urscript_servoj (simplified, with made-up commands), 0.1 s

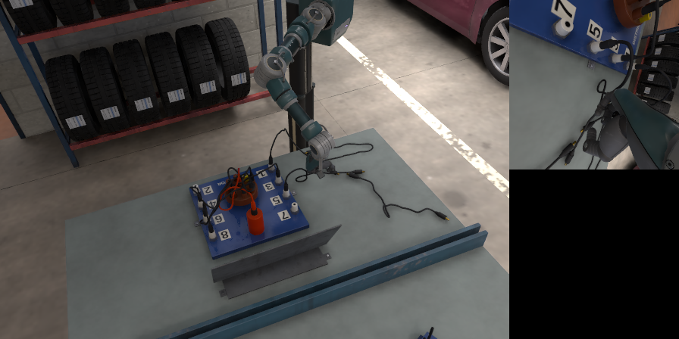R joints 59 86 -92 74 -67 79 -49, 336 -513 82, 30 57 -76, -85 -20 -49, 13, tips 18 27 106, 17 67 108, 6 44 74, -10 40 66, -21 40 59. Torso joints 863. Base. Camera 941 -1623 1283, -48 55 -68, 80 59 -9
servoj([1.0310, 1.4992, -1.6029, 1.2996, -1.1749, 1.3795, -0.8551])
rq_move(220)
set_thumb([0.018, 0.027, 0.106])
set_index([0.017, 0.067, 0.108])
set_middle([0.006, 0.044, 0.074])
set_ring([-0.010, 0.040, 0.066])
set_little([-0.021, 0.040, 0.059])
set_torso([0.863])
set_base([0.000, 0.000, 0.0000])

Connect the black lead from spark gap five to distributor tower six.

servoj([1.0093, 1.5189, -1.6008, 1.3136, -1.0792, 1.3372, -0.7296])
set_thumb([0.018, 0.028, 0.106])
set_index([0.018, 0.067, 0.108])
set_little([-0.022, 0.040, 0.059])
